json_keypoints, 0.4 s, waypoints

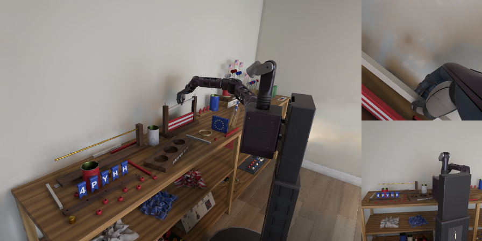R 631 -371 204, 4 7 -100, 98 -20 3, 8, tips 13 30 104, 18 50 106, 4 50 105, -10 49 102, -23 46 92. Base. Camera -13 1081 701, 37 -85 -37, -91 -41 3
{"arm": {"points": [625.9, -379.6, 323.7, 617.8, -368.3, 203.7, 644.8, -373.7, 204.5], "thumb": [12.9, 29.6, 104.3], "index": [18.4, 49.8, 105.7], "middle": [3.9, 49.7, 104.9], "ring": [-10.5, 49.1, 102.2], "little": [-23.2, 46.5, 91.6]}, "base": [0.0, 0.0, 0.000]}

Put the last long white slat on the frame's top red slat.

{"arm": {"points": [624.2, -386.5, 312.7, 622.1, -369.4, 193.5, 641.7, -373.3, 194.3], "thumb": [12.8, 42.1, 99.8], "index": [17.6, 42.2, 103.1], "middle": [4.1, 47.4, 104.0], "ring": [-10.1, 47.6, 101.3], "little": [-23.3, 46.2, 91.6]}, "base": [0.0, 0.1, 0.000]}
